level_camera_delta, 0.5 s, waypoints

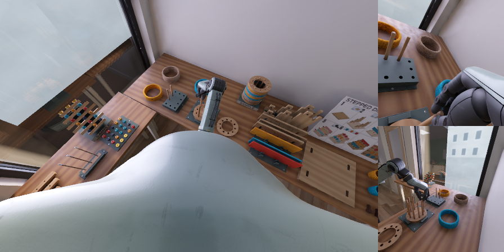R 90 736 580, 0 100 0, -25 0 97, 3, tips 19 45 149, 31 66 150, 8 68 149, -13 48 77. Base. Head 5 64. Camera 1712, 0 90 44, 100 0 0

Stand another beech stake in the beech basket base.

R500499501500500500503t500499500i500502500m500502500r500500500 B500500500
